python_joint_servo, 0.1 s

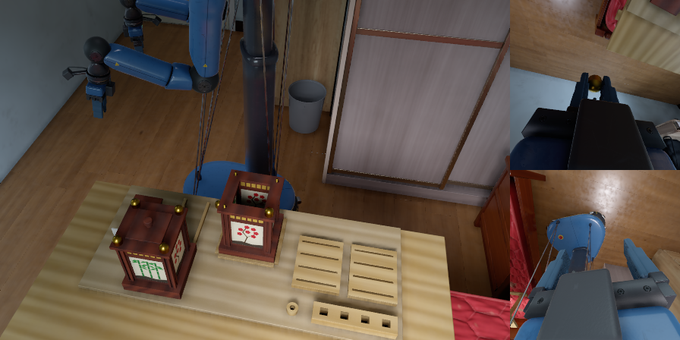R joints 2 -19 128 0 -109 -3, 310 -225 983, 0 0 -100, 0 -100 0, 94. L joints -5 -2 121 0 -107 169, 447 185 1032, 21 -1 -98, 27 96 4, 23. Torso joints 827. Base. Camera 202 1395 1940, -15 -67 -72, -98 22 0
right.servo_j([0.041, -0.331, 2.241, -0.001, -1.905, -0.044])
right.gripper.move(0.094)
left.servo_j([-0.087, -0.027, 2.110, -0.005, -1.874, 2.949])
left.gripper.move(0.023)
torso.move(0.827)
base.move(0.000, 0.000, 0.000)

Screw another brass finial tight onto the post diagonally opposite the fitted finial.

right.servo_j([0.040, -0.330, 2.242, -0.001, -1.907, -0.043])
left.gripper.move(0.000)
base.move(0.000, 0.000, 0.004)
